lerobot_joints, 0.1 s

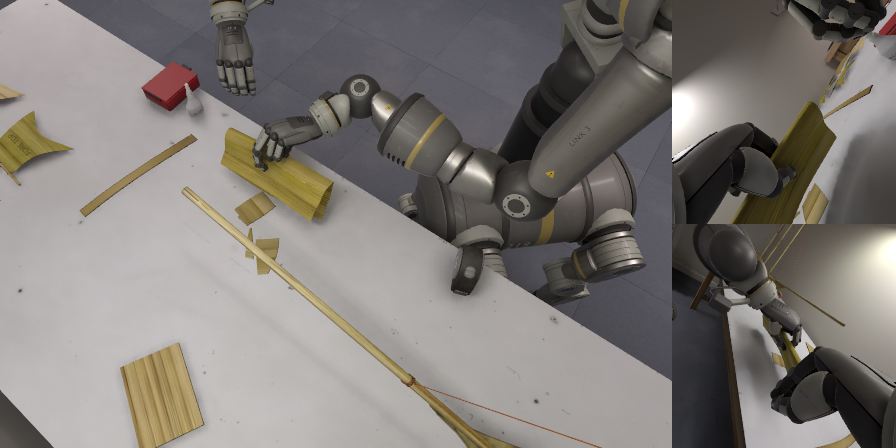R joints 64 28 -51 63 -79 72 102, 642 -94 835, -1 24 -97, -3 97 24, 0, tips 12 35 104, 18 43 106, 4 41 105, -10 42 102, -23 44 92. L joints 29 9 -46 94 -54 -69 60, 624 70 814, 53 37 -76, -80 -6 -59, 0, tips 17 -40 101, 17 -52 106, 4 -44 102, -8 -36 47, -18 -35 43. Torso joints 222. Camera 578 566 1466, -8 -48 -87, -99 14 1
{"right_j1.pos": 64.2, "right_j2.pos": 27.7, "right_j3.pos": -50.8, "right_j4.pos": 62.7, "right_j5.pos": -79.0, "right_j6.pos": 72.1, "right_j7.pos": 101.9, "right_grip.pos": 0, "right_thumb_x.pos": 12.3, "right_thumb_y.pos": 35.3, "right_thumb_z.pos": 103.8, "right_index_x.pos": 18.0, "right_index_y.pos": 42.8, "right_index_z.pos": 105.5, "right_middle_x.pos": 3.7, "right_middle_y.pos": 41.3, "right_middle_z.pos": 105.1, "right_ring_x.pos": -10.3, "right_ring_y.pos": 42.0, "right_ring_z.pos": 102.4, "right_little_x.pos": -23.4, "right_little_y.pos": 44.2, "right_little_z.pos": 92.1, "left_j1.pos": 29.3, "left_j2.pos": 9.0, "left_j3.pos": -45.5, "left_j4.pos": 93.7, "left_j5.pos": -54.3, "left_j6.pos": -69.4, "left_j7.pos": 59.9, "left_grip.pos": 0, "left_thumb_x.pos": 16.9, "left_thumb_y.pos": -40.3, "left_thumb_z.pos": 101.4, "left_index_x.pos": 17.3, "left_index_y.pos": -51.6, "left_index_z.pos": 105.6, "left_middle_x.pos": 3.9, "left_middle_y.pos": -43.9, "left_middle_z.pos": 102.3, "left_ring_x.pos": -8.4, "left_ring_y.pos": -36.2, "left_ring_z.pos": 46.6, "left_little_x.pos": -18.1, "left_little_y.pos": -35.0, "left_little_z.pos": 43.0, "t1.pos": 222.4}

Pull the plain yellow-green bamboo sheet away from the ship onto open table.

{"right_j1.pos": 64.2, "right_j2.pos": 27.7, "right_j3.pos": -50.9, "right_j4.pos": 62.7, "right_j5.pos": -79.0, "right_j6.pos": 72.1, "right_j7.pos": 101.9, "right_grip.pos": 0, "right_thumb_x.pos": 13.0, "right_thumb_y.pos": 37.9, "right_thumb_z.pos": 102.9, "right_index_x.pos": 17.7, "right_index_y.pos": 40.2, "right_index_z.pos": 104.7, "right_middle_x.pos": 3.5, "right_middle_y.pos": 40.2, "right_middle_z.pos": 104.6, "right_ring_x.pos": -10.3, "right_ring_y.pos": 42.7, "right_ring_z.pos": 102.3, "right_little_x.pos": -23.3, "right_little_y.pos": 44.5, "right_little_z.pos": 92.1, "left_j1.pos": 29.0, "left_j2.pos": 9.2, "left_j3.pos": -45.9, "left_j4.pos": 93.6, "left_j5.pos": -54.7, "left_j6.pos": -68.9, "left_j7.pos": 60.4, "left_grip.pos": 0, "left_thumb_x.pos": 18.6, "left_thumb_y.pos": -69.4, "left_thumb_z.pos": 81.1, "left_index_x.pos": 16.5, "left_index_y.pos": -29.0, "left_index_z.pos": 95.5, "left_middle_x.pos": 4.3, "left_middle_y.pos": -31.1, "left_middle_z.pos": 94.4, "left_ring_x.pos": -8.7, "left_ring_y.pos": -35.9, "left_ring_z.pos": 46.7, "left_little_x.pos": -17.7, "left_little_y.pos": -35.0, "left_little_z.pos": 43.0, "t1.pos": 222.4}
